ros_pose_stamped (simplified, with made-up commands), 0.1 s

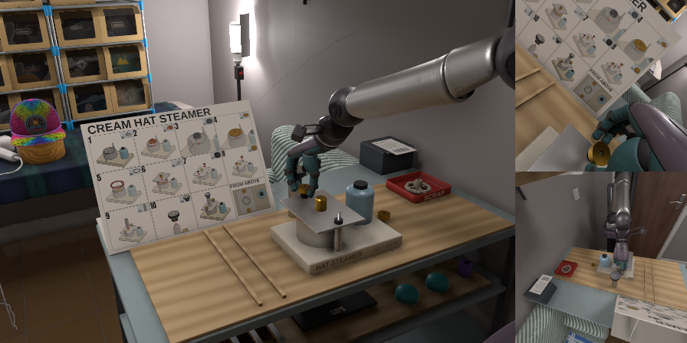R 609 116 126, -2 0 -100, 100 8 -2, 32, tips 15 23 125, 23 69 126, 7 71 125, -10 40 66, -22 39 60. Base. Camera -161 690 586, 79 -47 -40, -52 -85 -2
pose: {position: {x: 0.6088, y: 0.1162, z: 0.1259}, orientation: {x: -0.679, y: -0.734, z: 0.008, w: 0.005}}
gripper: {position: 0.0317}
thumb: {thumb_x: 0.0153, thumb_y: 0.0233, thumb_z: 0.1246}
index: {index_x: 0.0235, index_y: 0.0695, index_z: 0.1256}
middle: {middle_x: 0.0065, middle_y: 0.0706, middle_z: 0.1255}
ring: {ring_x: -0.0100, ring_y: 0.0404, ring_z: 0.0661}
little: {little_x: -0.0216, little_y: 0.0388, little_z: 0.0597}
base: {forward: 0.0000, left: 0.0000, turn_left: 0.000}

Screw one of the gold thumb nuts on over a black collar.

pose: {position: {x: 0.6093, y: 0.1162, z: 0.1287}, orientation: {x: -0.497, y: -0.868, z: 0.001, w: 0.000}}
gripper: {position: 0.0311}
thumb: {thumb_x: 0.0148, thumb_y: 0.0232, thumb_z: 0.1245}
index: {index_x: 0.0235, index_y: 0.0694, index_z: 0.1256}
middle: {middle_x: 0.0065, middle_y: 0.0704, middle_z: 0.1254}
ring: {ring_x: -0.0101, ring_y: 0.0406, ring_z: 0.0657}
little: {little_x: -0.0214, little_y: 0.0388, little_z: 0.0597}
base: {forward: -0.0002, left: 0.0000, turn_left: 0.000}
